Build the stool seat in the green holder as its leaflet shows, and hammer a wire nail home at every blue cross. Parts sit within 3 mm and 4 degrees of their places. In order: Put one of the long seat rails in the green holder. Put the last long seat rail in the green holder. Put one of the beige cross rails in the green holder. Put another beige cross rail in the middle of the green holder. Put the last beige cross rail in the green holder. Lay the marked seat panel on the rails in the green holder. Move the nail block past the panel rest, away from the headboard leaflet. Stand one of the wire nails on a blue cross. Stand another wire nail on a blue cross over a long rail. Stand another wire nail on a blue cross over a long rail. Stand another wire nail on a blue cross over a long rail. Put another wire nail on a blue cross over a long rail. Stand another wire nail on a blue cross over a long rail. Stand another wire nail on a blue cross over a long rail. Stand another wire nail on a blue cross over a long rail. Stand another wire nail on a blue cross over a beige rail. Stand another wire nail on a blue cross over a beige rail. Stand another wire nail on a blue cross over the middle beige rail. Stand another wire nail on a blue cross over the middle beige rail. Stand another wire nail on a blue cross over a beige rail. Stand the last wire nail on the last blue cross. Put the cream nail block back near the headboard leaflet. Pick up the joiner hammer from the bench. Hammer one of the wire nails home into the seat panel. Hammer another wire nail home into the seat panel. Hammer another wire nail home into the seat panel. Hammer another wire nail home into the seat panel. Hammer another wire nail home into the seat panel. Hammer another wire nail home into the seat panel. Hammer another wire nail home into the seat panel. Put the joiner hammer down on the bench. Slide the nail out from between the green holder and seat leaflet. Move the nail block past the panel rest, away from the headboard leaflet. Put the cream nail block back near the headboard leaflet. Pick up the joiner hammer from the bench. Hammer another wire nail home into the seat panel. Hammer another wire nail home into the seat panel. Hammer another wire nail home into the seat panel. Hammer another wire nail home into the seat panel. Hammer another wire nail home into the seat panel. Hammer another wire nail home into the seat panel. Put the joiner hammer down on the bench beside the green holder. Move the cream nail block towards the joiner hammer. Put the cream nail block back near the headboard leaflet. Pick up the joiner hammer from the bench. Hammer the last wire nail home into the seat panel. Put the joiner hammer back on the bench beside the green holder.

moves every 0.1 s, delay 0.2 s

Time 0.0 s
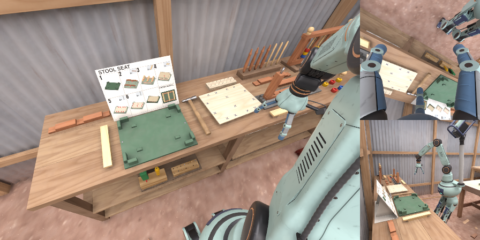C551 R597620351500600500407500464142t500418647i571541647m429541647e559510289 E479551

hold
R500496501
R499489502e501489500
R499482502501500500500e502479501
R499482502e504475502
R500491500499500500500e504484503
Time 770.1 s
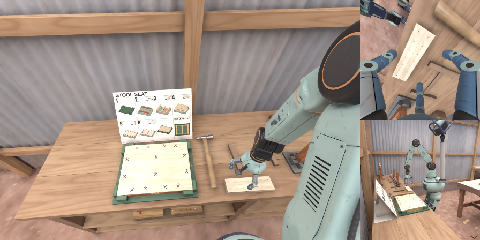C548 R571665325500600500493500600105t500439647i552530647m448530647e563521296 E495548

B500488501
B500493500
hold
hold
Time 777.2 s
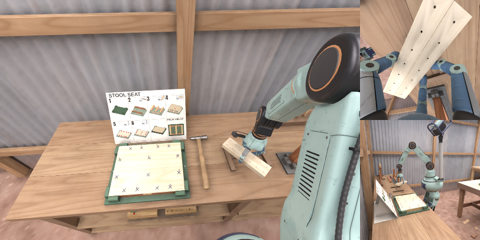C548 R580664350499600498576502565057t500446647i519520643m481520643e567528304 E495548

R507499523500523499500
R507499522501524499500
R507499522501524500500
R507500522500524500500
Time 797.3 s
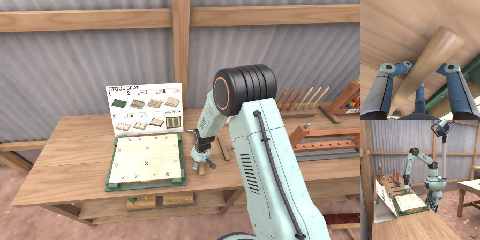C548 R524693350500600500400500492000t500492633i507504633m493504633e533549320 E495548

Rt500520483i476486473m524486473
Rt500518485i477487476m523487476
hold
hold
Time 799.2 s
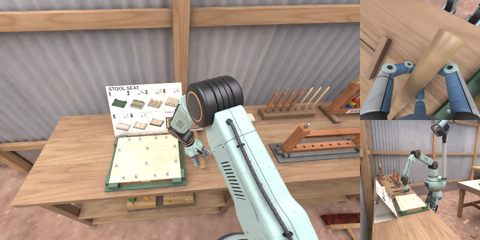C548 R528684350550586485414547483000t500495631i505503631m495504631e518556319 E495548

R502492502497496483500
R502492502498495483500
R501492502498495483500
R501493502498495484500
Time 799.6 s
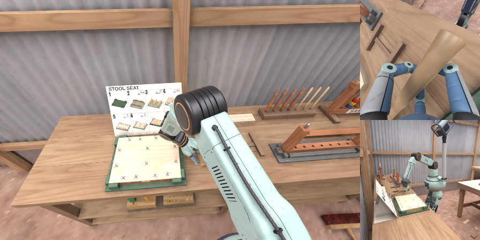C548 R530679351572567486431568475000t500495631i505503631m495504631e512563319 E495548

R501494501499495485500
R501496501499496488500
R501497501499498492500
hold
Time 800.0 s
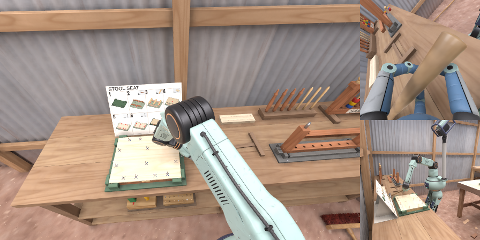C548 R531675352587549490451581469000t500495631i505504631m495504631e506571319 E495548

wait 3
Rt500514489i481488481m520488481
Rt500522489i481489487m519489487
Rt500531495i488494504m512493504
Rt500535498i501503518m498500518
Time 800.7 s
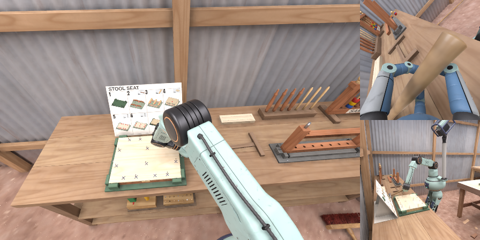C548 R531675352589545491455583468000t500495631i505503631m495503631e504574319 E495548

Rt500534494i509507519m488503519
Rt500530487i506501511m494500511
Rt500528482i501496504
Rt500523487i498492500m502495500
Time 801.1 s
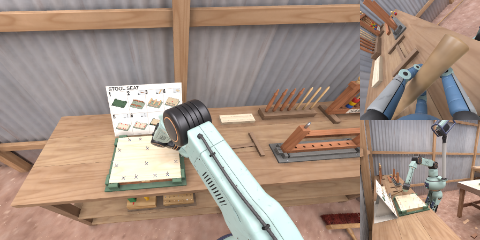C548 R531675352589545491455583468014t500507647i510518651m489514651e504574319 E495548

Rt500522486i466472486m534474484
Rt500514488i442449437m560454430
Rt500504490i458456385m538465377
Rt500498489i496482372m505489370
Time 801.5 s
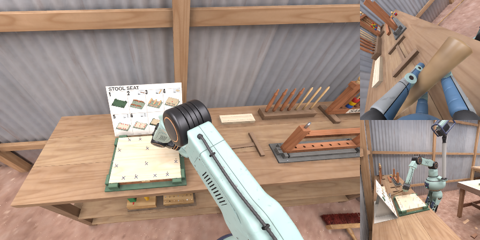C548 R531675352589544491455584468026t500503650i515528655m484522655e504575319 E495548

R500500500500500500500t500510483m504505376
Rt500515485i517501393m488521399
Rt500501495i523513430m464526443
Rt500500498i524517438m453529459
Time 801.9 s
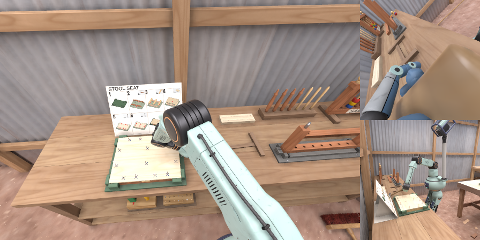C548 R531675352589544491455583467030t500498642i475486594m531478576e504575319 E495548

Rt500501498i528520437m450530459
Rt500500499i533523436m447531458
Ri537525436m448530459
hold
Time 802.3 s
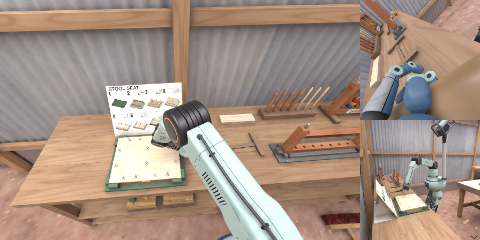C548 R532675352589544490456583466028t500500636i478485585m533480560e504575319 E495548

Rm450529460
Rm447528460
Rm448529459
Ri536525436m448527460
hold
hold
Rm447526460
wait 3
Rm446525460
hold
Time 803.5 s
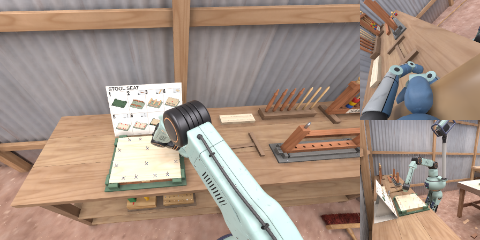C548 R532675352589544490456583466028t500499636i478486585m533480559e504575319 E495548

Rm446524461
hold
hold
Rm445523461
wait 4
Ri536525436
hold
hold
Ri535525436
hold
hold
hold
Ri535526436
hold
hold
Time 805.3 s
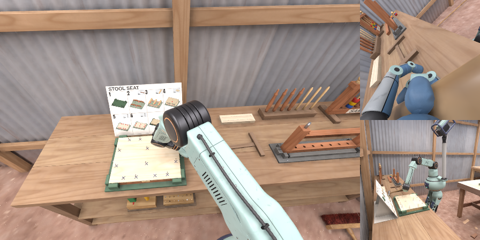C548 R532675352589544490456583466028t500499636i478486585m534480559e504575319 E495548

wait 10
Ri534527436
hold
hold
hold
hold
hold
hold
hold
hold
R500498500
hold
R499498500
R499496500
R500490500
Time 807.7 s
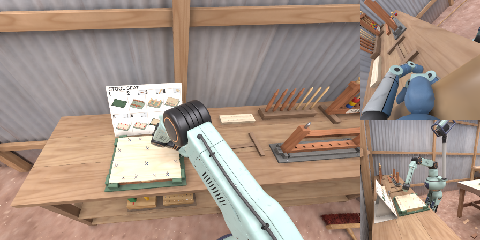C548 R532675352589544490456583466028t500499636i478485585m534480559e504575319 E495548

R500483500
R500476500504500501500
R499472500i534527436
R499471500
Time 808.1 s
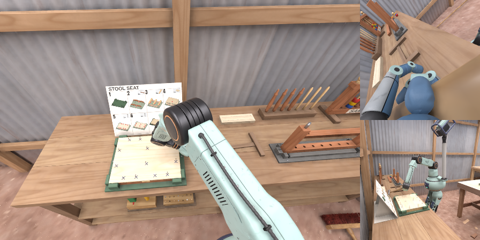C548 R532671352589544490456583466028t500499636i478485585m534480559e505572319 E495548

R500471500
R500475500
R500480500
R500489500
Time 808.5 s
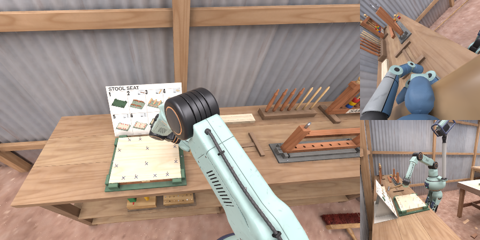C548 R531659352589544491455583467028t500499636i478485585m534480559e507561316 E495548

hold
R499499500
hold
hold
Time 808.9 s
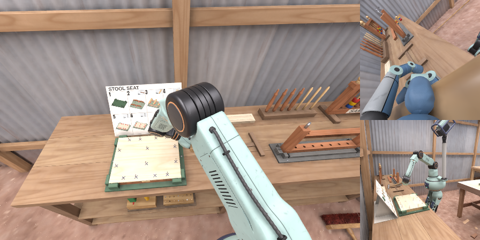C548 R532654352589544491455583467028t500499636i478485585m534480559e508558314 E495548

R500499500504500500500
hold
Rm445524461
R500499500503500501500
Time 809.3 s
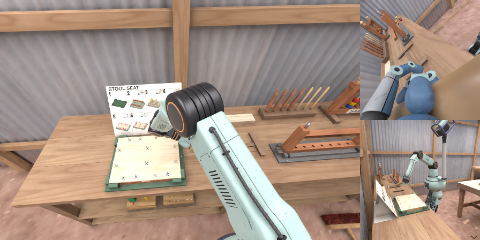C548 R531654352589544491456583467028t500499636i478485585m534480559e507558314 E495548

hold
R500497500
R499488501
R499476501
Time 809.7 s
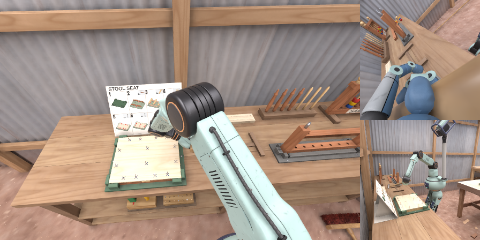C548 R532654352589544491455583468028t500499636i478485585m534480559e507557314 E495548

R500462500
R500452499
R500446500
R499443500
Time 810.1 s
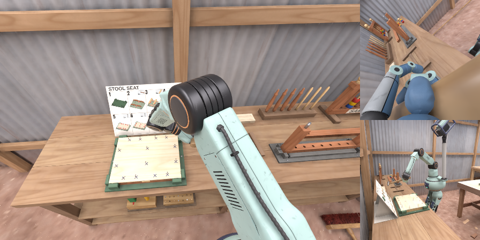C548 R532641352589544491455583467028t500499636i478485585m534480559e510551311 E495548

R499442500
R500441500
R500441500
R500441500
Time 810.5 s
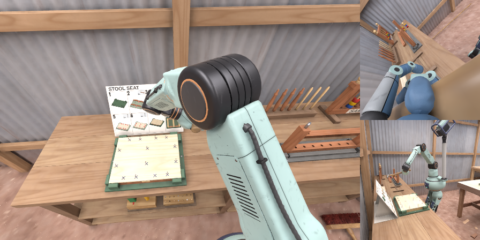C548 R531617352589545491455583468028t500499636i478485585m534480559e515536303 E495548

R500445500501501503500
R500454500499503506500i535526436
R501477501496506512500
R502503503493508518500
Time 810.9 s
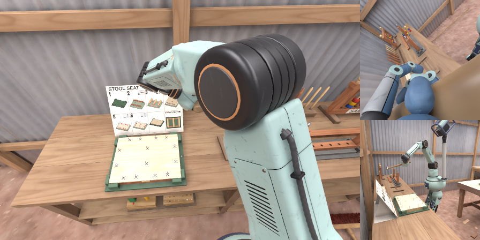C548 R531592352587548490452581467028t500499636i478485585m534480559e521526295 E495548

R501515505492508521500
R498515506493507522500
R496514507495506522500
R495512509497506523500
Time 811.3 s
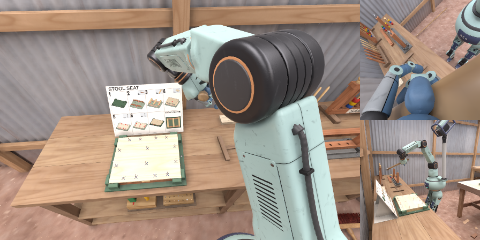C548 R531594353570566473429560463028t500499636i478486585m534480559e526525296 E495548

R494508511499505524500
R493505514501504525500
R492503516502504525500
R492500519503504525500
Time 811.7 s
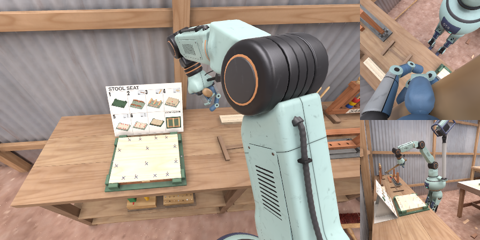C548 R528599356546581462412533465028t500499636i478486585m534480558e531528301 E495548

R492496522505503525500i534526436
R493494523507502525500m445525461
R494490525509502524500
R496487527511502524500
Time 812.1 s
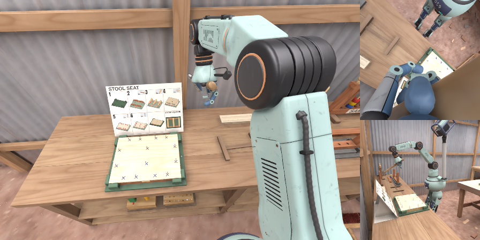C548 R523600365507592461405494470028t500499636i479486585m534480558e538530305 E495548

R498483529512502524500
R500481530513502523500
R501479528514502521500m445525462
R503479525514502518500
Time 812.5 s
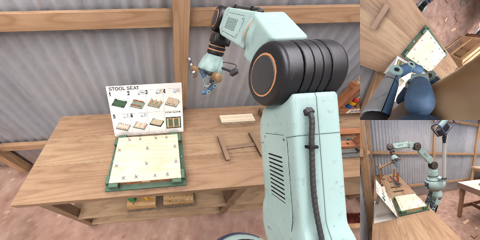C548 R521595376477592469410468470028t500499636i479486584m534480558e545532309 E495548

R503482520512501514500
R502487514509501510500
R501493508506501506500m445526462
hold
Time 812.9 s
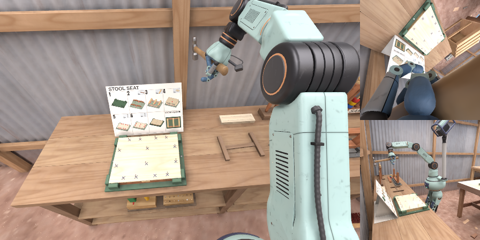C548 R521587388452586484421449465028t500499636i479486583m535480557e551533310 E495548

hold
hold
hold
B498502500
R500498500503500499500 B494505500
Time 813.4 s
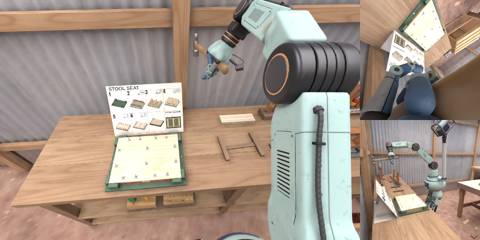C548 R521586389448585486423447465028t500499636i479486583m535480557e553533311 E495548

B490509500
B485513500
B481517499
R500498500 B478520499
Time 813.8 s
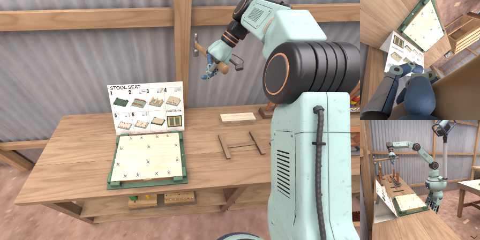C548 R521586389449585486422448465028t500499636i479486583m535480557e553533311 E495548

R500498500 B474523499
B471526500
B468528500
B465531499
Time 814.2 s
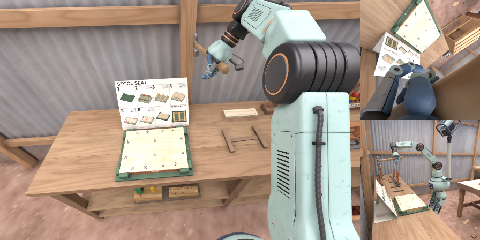C548 R521586389449585486422448465028t500499636i479486583m535480557e554533312 E495548

B462533499
B460535499
B459536499
Rm446527462 B458537499
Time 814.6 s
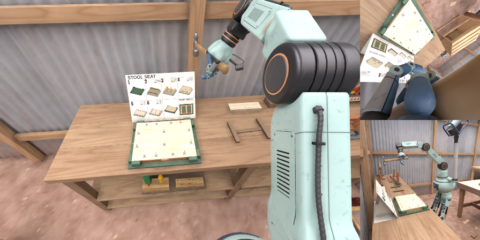C548 R521586389449585486422448465028t500499636i479486583m535480557e554533313 E495548

B457538499
B456539499
B456539499
B457538499
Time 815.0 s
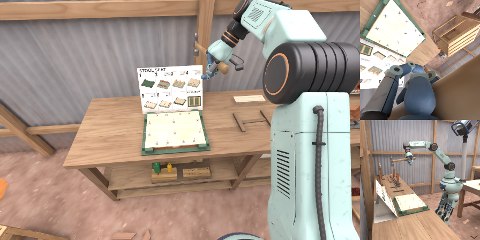C548 R521586389449585486422448465028t500499636i479486583m535480557e554533313 E495548

B458537499
B459536499
B461535499
B463533499
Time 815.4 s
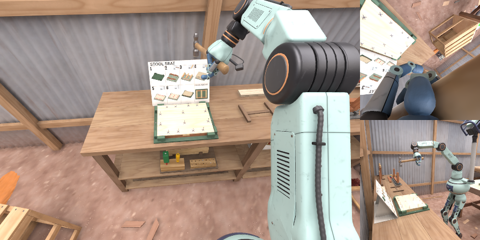C548 R521586389449585486422448465028t500499636i479486583m535480557e554533313 E495548

B465530499
B468528499
B471526499
B474523499
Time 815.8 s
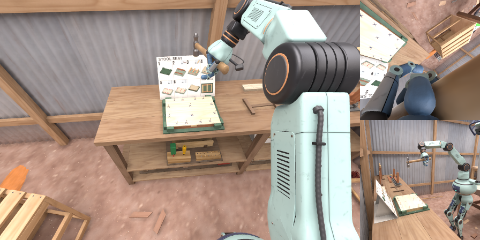C548 R521586389449585486422448465028t500499636i479486583m535480557e554533313 E495548

B478519500
B482515500
B487512500
B491508500
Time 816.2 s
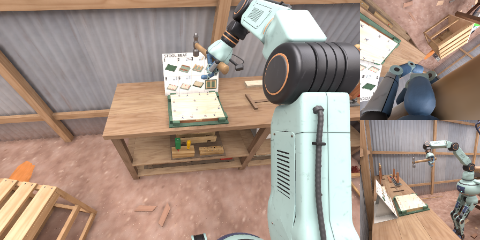C548 R521585389449585486422448465028t500499636i479486583m535480557e554533312 E495548

B494505500
hold
Ri534526438
hold
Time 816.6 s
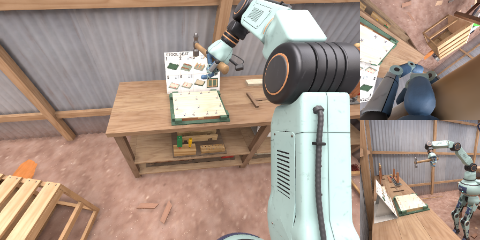C548 R521586389449585486422448465028t500499636i479486583m535480557e553533311 E495548

hold
hold
R500498499
R501501499
